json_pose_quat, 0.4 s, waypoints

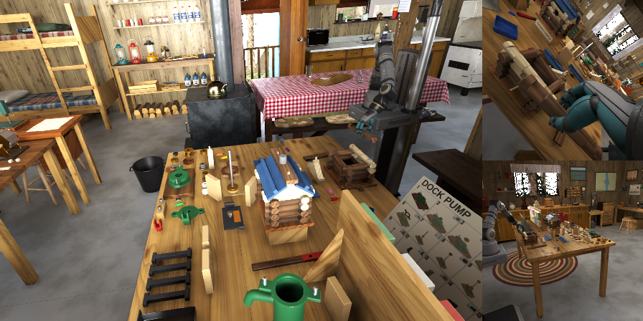R 417 377 975, 0 0 -100, 100 0 0, 22, tips 13 22 104, 18 56 105, 4 57 105. Base. Camera 1282 1407 1545, -19 -85 -49, -97 25 -6
{"arm": {"position": [0.417, 0.377, 0.975], "rotation": [0.002, -0.707, -0.707, -0.001], "gripper": 0.022, "thumb": [0.013, 0.022, 0.104], "index": [0.018, 0.056, 0.105], "middle": [0.004, 0.057, 0.105]}, "base": [0.000, 0.000, 0.000]}

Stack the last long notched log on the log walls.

{"arm": {"gripper": 0.008, "thumb": [0.014, 0.036, 0.100], "index": [0.018, 0.047, 0.102], "middle": [0.004, 0.051, 0.103]}, "base": [0.002, 0.040, -0.107]}
